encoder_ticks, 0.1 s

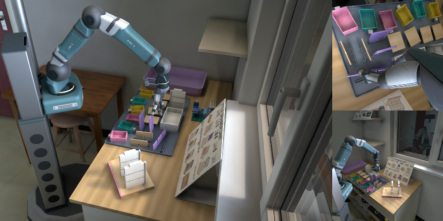R joints 32 31 97 49 -117, 485 -308 176, -2 -62 -78, 10 78 -62, 1, tips 67 28 114, 21 47 121, 6 41 64. Torso joints 606. Base. Camera 49 -1319 948, 34 75 -56, 92 -38 5
2411,2403,3151,2605,722,1,67,28,114,21,47,121,6,41,64,606,0,0,2048

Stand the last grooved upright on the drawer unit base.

2330,2422,3122,2622,675,1,66,28,114,20,48,121,6,41,65,606,0,0,2048
